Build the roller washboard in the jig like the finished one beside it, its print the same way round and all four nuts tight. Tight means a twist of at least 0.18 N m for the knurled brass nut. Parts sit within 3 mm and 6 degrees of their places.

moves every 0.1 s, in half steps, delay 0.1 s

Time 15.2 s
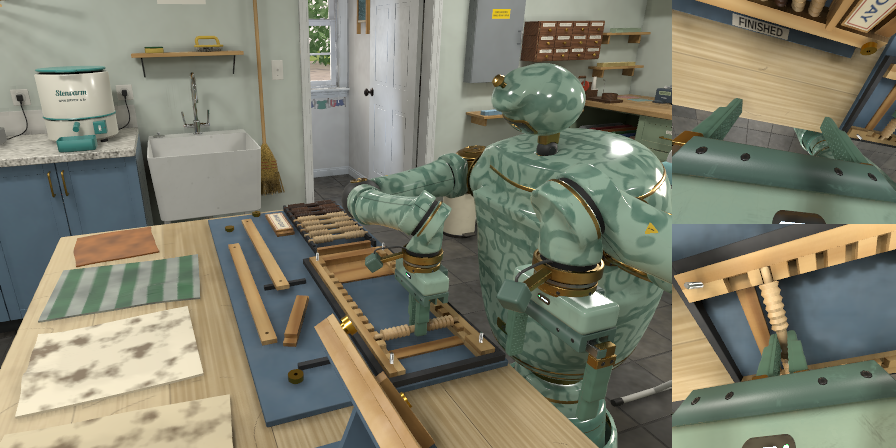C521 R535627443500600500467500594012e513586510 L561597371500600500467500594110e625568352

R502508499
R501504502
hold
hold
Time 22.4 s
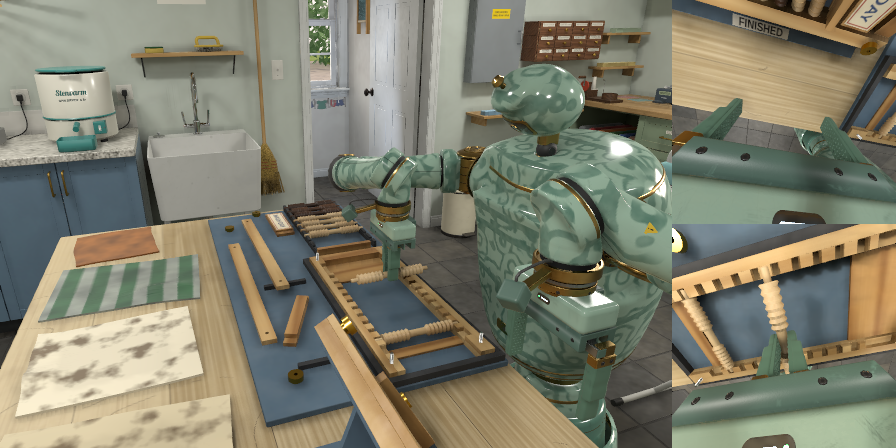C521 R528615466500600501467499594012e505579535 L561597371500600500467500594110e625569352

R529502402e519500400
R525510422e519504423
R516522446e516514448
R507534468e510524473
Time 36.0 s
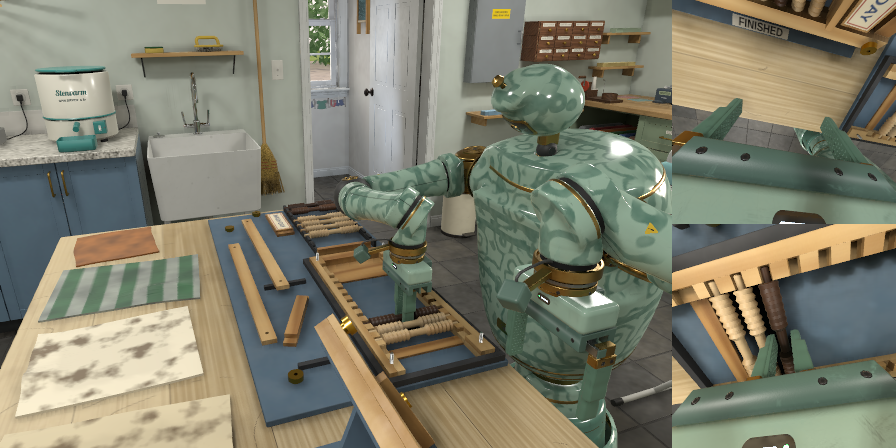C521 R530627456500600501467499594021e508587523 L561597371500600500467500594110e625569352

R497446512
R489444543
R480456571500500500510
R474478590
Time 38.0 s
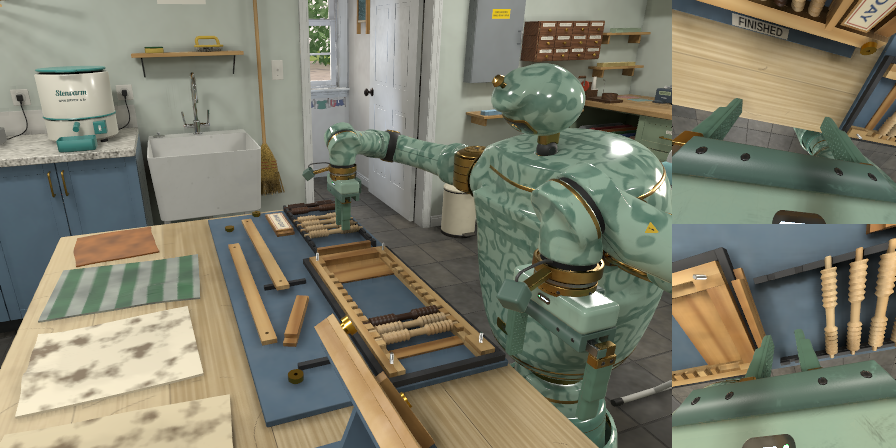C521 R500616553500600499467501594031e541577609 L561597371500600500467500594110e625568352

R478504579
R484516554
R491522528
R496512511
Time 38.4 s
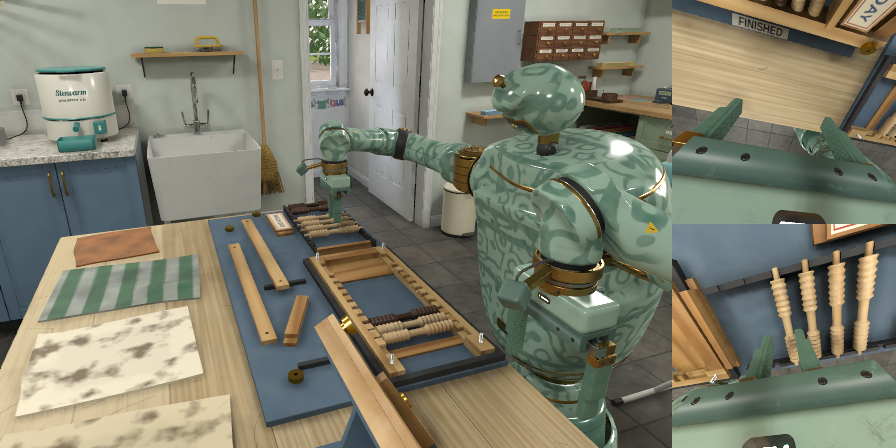C521 R496619564500600499467501594031e548578613 L561597371500600500467500594110e625568352

hold
hold
hold
hold
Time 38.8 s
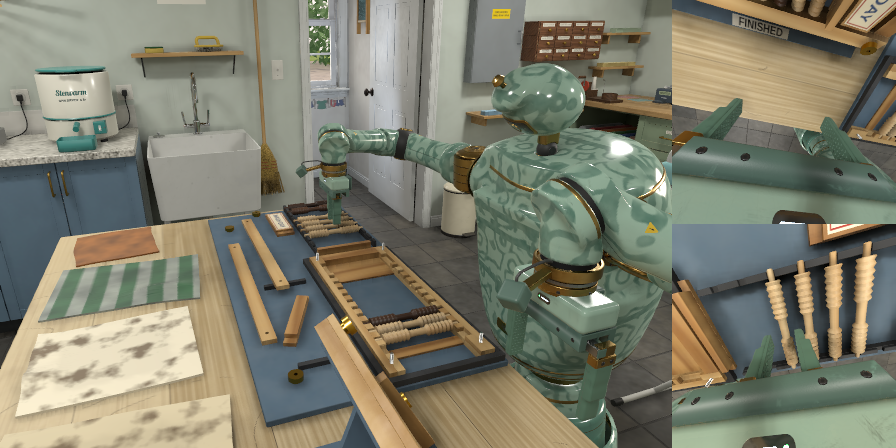C521 R496619564500600500467500594031e548578613 L561597371500600500467500594110e625568352

R502520499
R500540500
R500542500
R502534499
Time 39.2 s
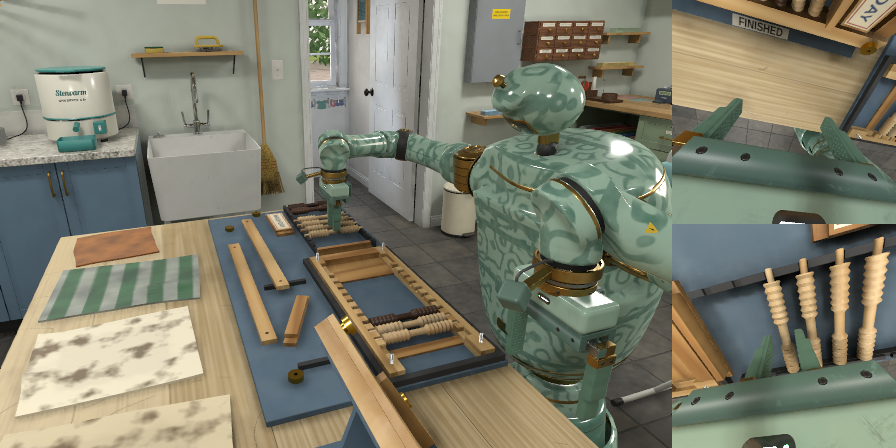C521 R496627564500600500467500594031e548578614 L561597371500600500467500594110e625568352

R502518499
hold
hold
R500500500500500500470
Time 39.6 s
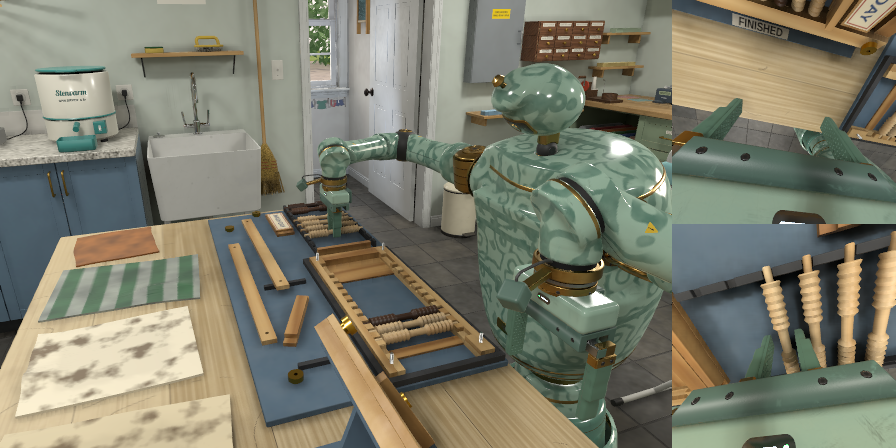C521 R496628563500600500467500594026e549579614 L561597371500600500467500594110e625568352

hold
R502498499500500500500
hold
R500494500
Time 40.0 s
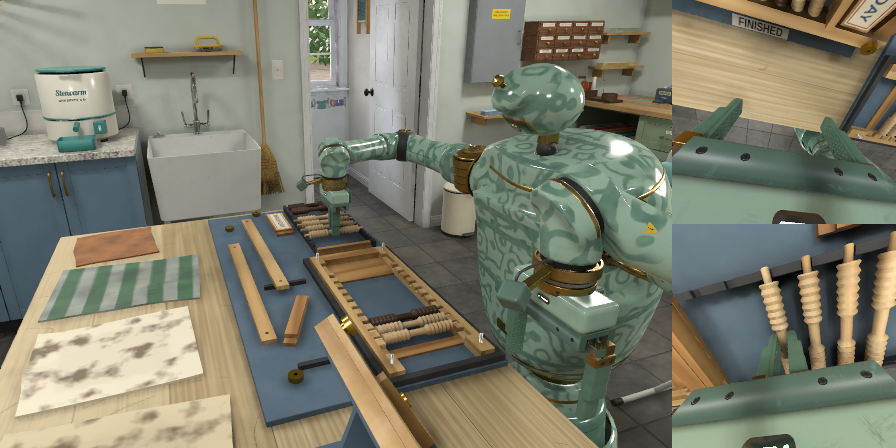C521 R496628564500600500467500594011e549579614 L561597371500600500467500594110e625568352

R500470500
R502444495
R511440468
R521450437
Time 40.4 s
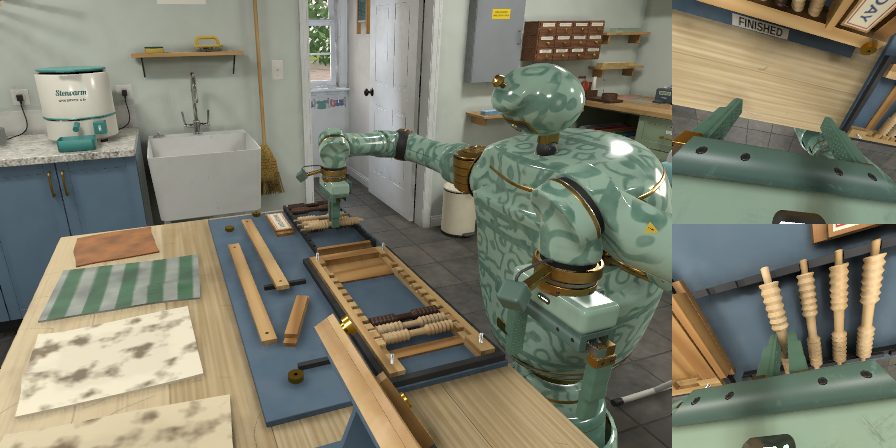C521 R498617559500600500467500594011e546578613 L561597371500600500467500594110e625568352

R526472415
R530492404
R531500401
R533500401e435500447
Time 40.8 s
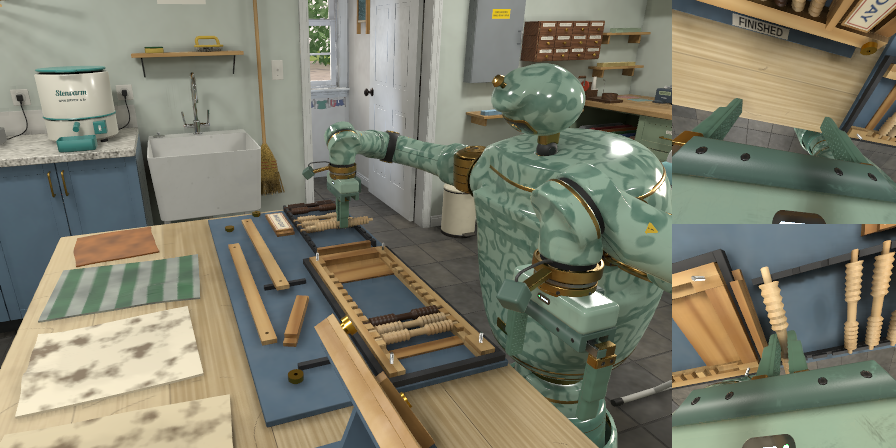C521 R504615538500600501467499594011e533578604 L561597371500600500467500594110e625568352

R533500401
R533500401
R532500399
R531500401
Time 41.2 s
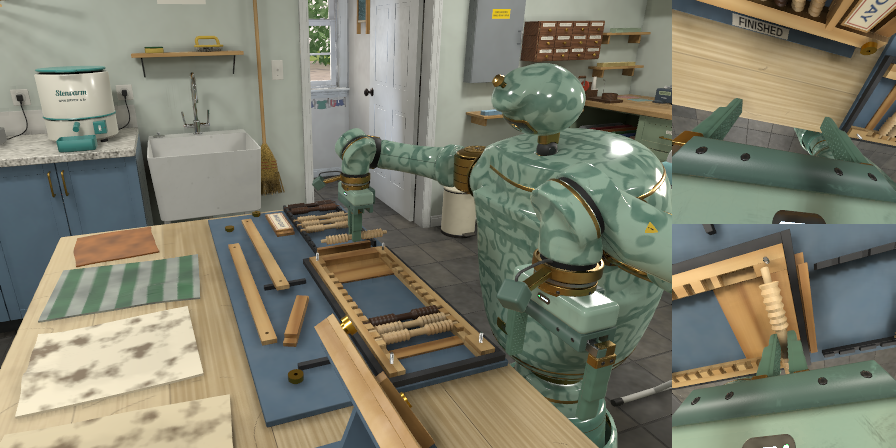C521 R511615519500600501467499594011e519579588 L561597371500600500467500594110e625568352

R533500401
R533500401
R530500400
R530498400
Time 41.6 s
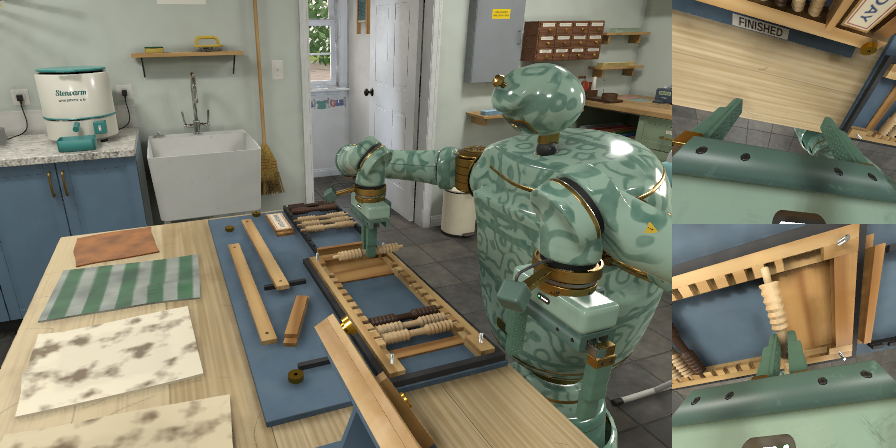C521 R518615497500600501467499594011e508580566 L561597371500600500467500594110e625568352

R531498401
R531500401
R531500401
R529502407
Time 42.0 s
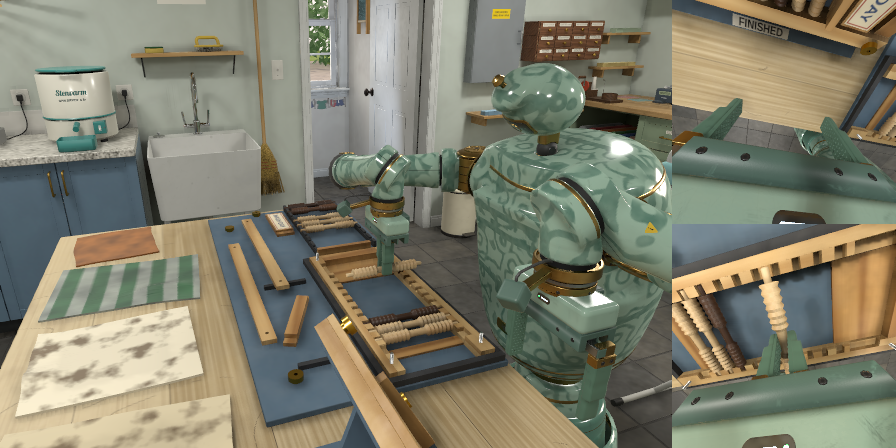C521 R526615473500600502467499594011e505579542 L561597371500600500467500594110e625568352

R522510425
R516520448
R509532472
R503538488
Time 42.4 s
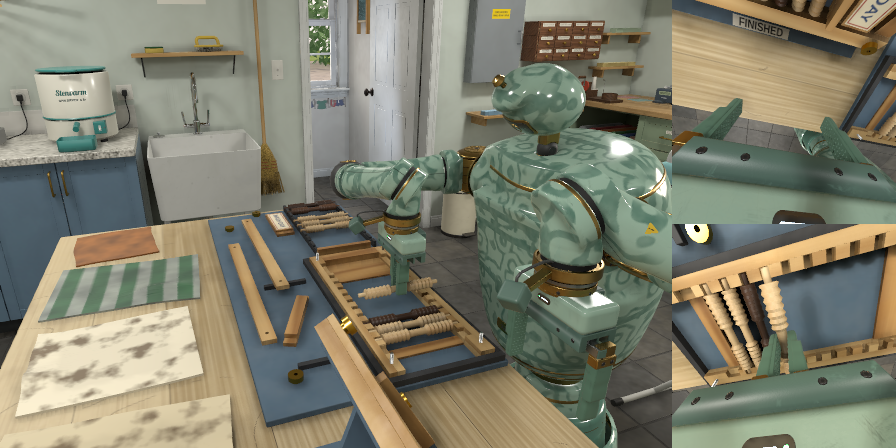C521 R529619463500600501467499594011e506582530 L561597371500600500467500594110e625568352

R501524497
hold
hold
hold
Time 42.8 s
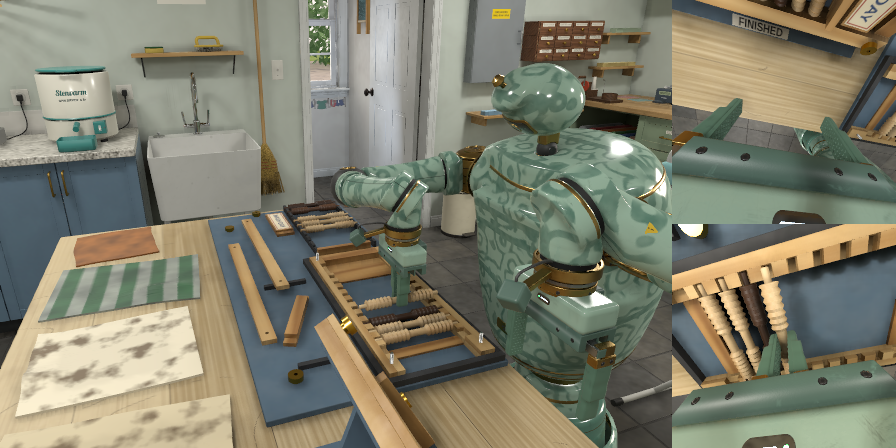C521 R529623463500600501467499594011e506584530 L561597371500600500467500594110e625568352

hold
R498504501
R496508500e500514500
R497512499
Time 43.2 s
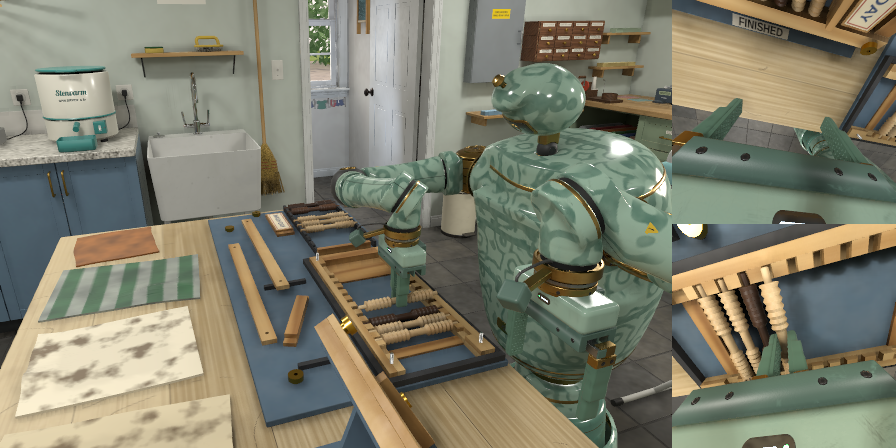C521 R528624463500600501467499594011e506585530 L561597371500600500467500594110e625569352

R500514500
R501516502
R501516502
R500512500
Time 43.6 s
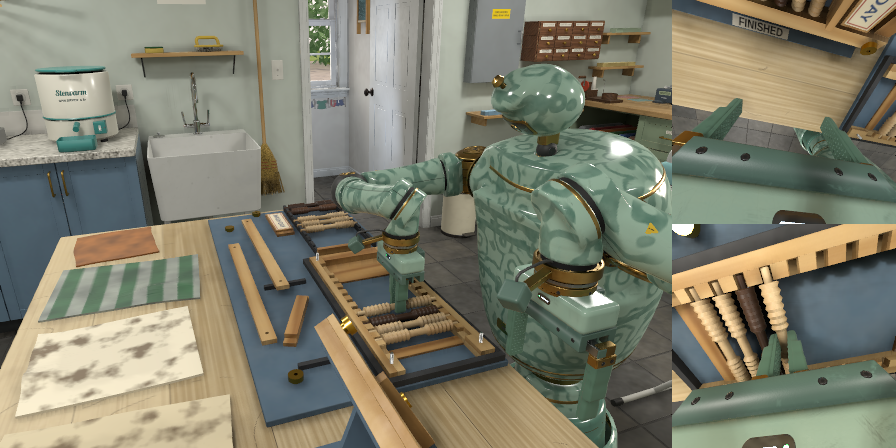C521 R528628463500600501467499594011e506588530 L561597371500600500467500594110e625569352

R502508499
R503504501
hold
hold
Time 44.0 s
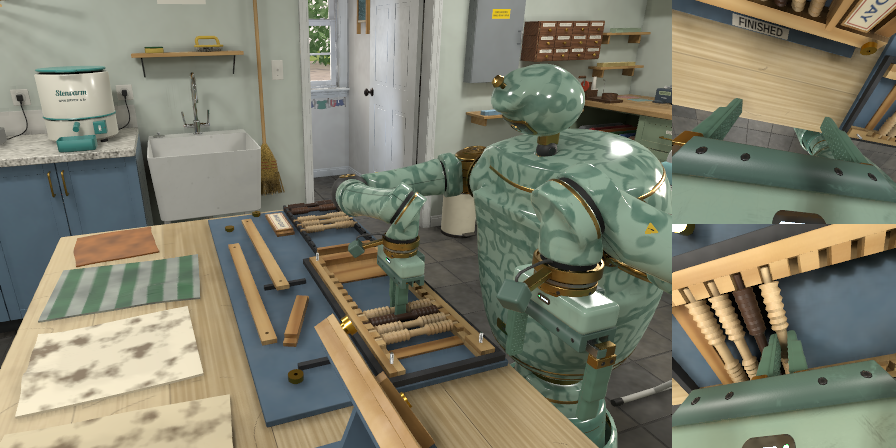C521 R528628463500600501467499594011e506589530 L561597371500600500467500594110e625569352

R500500500500500500510
R500500500500500500509
R501496502
R501468502
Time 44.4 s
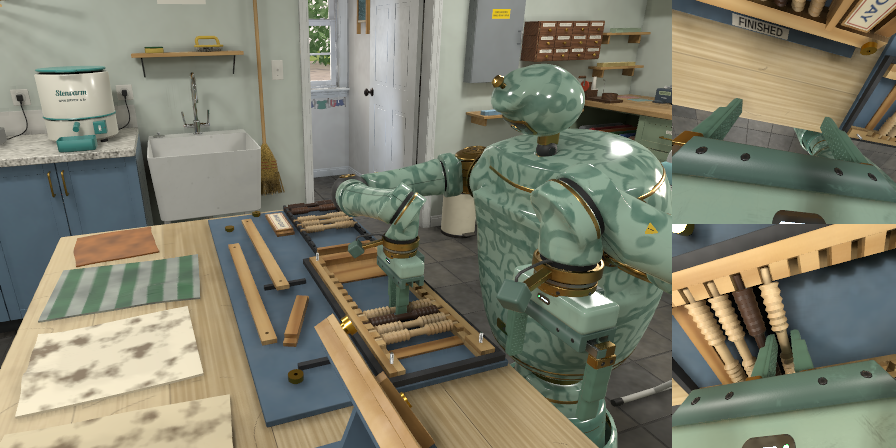C521 R528628463500600501467499594020e506588530 L561597371500600500467500594110e625569352

R499442507
R490440536
R480454569500500500510
R470474591
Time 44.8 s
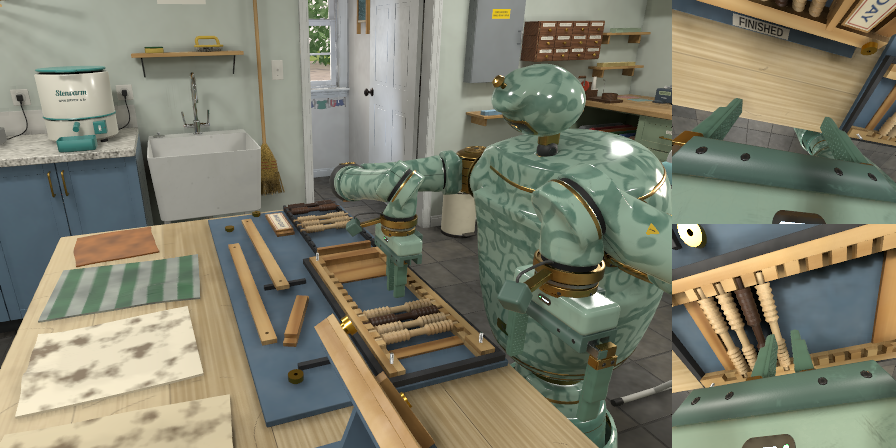C521 R525616473500600500467500594030e505581537 L561597371500600500467500594110e625569352

R468490601
R469498603
R469500603e519506610
R468500606
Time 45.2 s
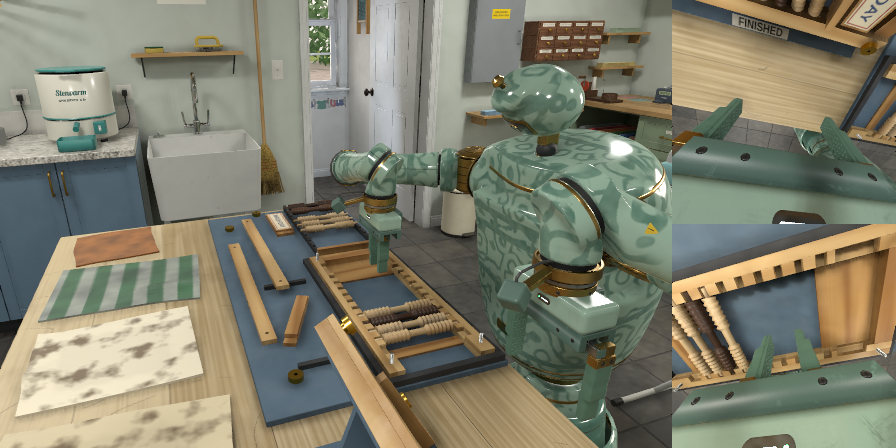C521 R517616495500600500467500594030e507580561 L561597371500600500467500594110e625569352

R468502606
R467500604
R467500604
R468500606
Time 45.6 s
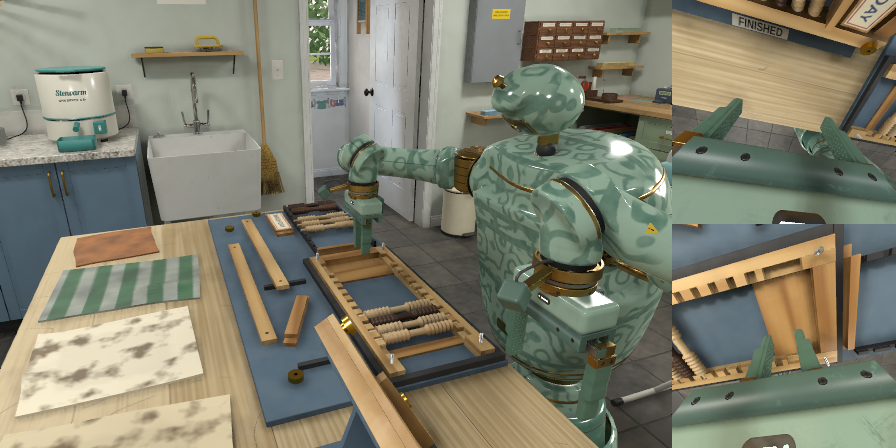C521 R510616518500600500467500594030e517579585 L561597371500600500467500594110e625569352

R469500603
R469500603
R467500604
R467500604
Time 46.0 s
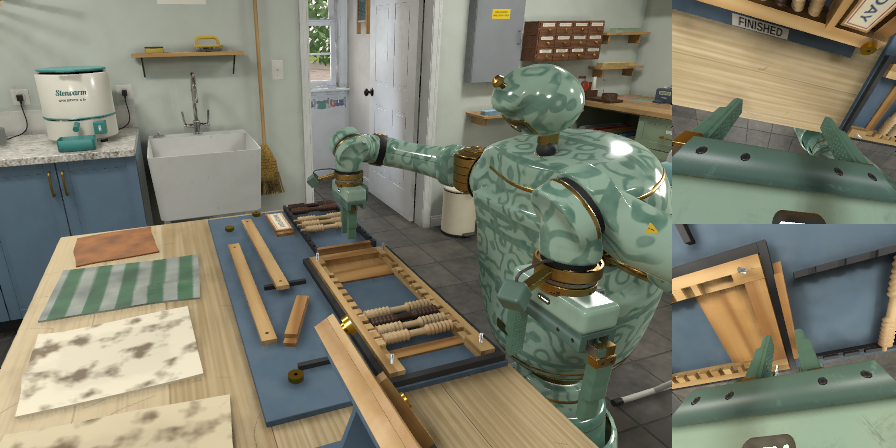C521 R503616538500600500467501594030e532578603 L561597371500600500467500594110e625569352

R469500603
R467498604
R467498604
R468500606
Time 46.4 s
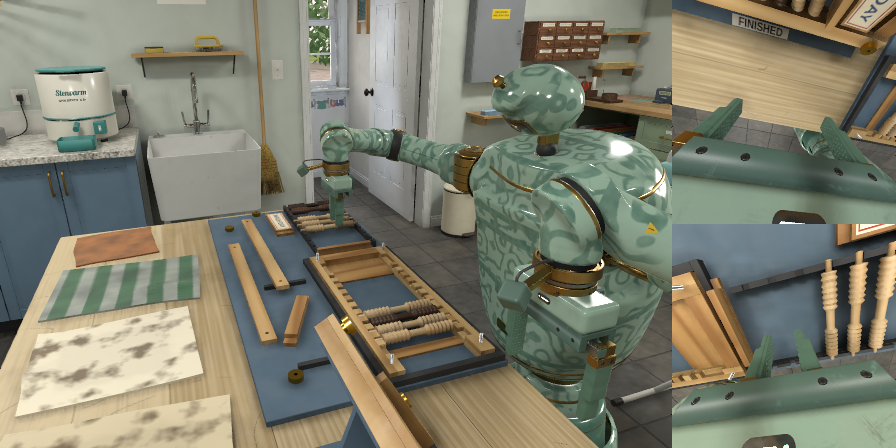C521 R495616563500600499467501594030e545577612 L561597371500600500467500594110e625569352

R467500604
R467500604
R467500604
R467500604503500501500
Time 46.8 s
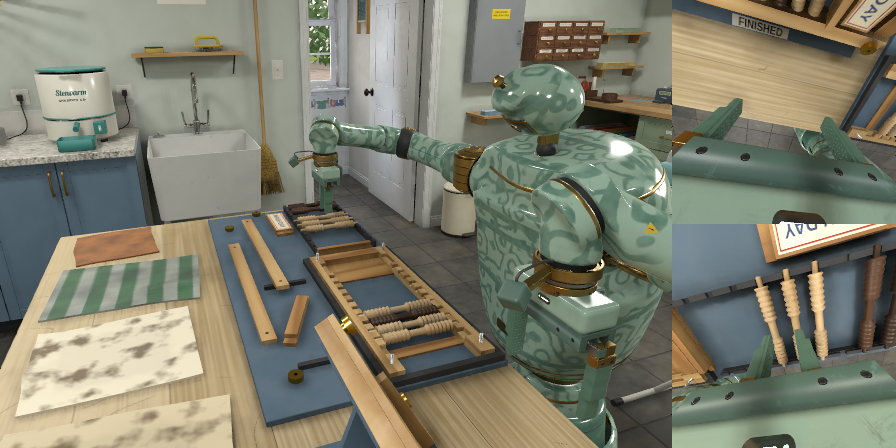C521 R489616583500600499467501594030e552577615 L561597371500600500467500594110e625569352

R467500604
R468500601
R470502591
R478512566
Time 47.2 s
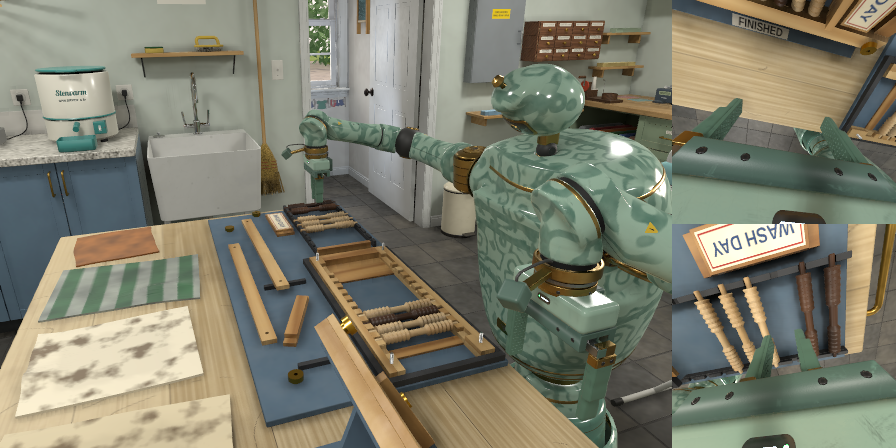C521 R481616606500600499467501594030e552577615 L561597371500600500467500594110e625569352

R487520539
R493514519
R498504505502500499500
R500500500502500499500
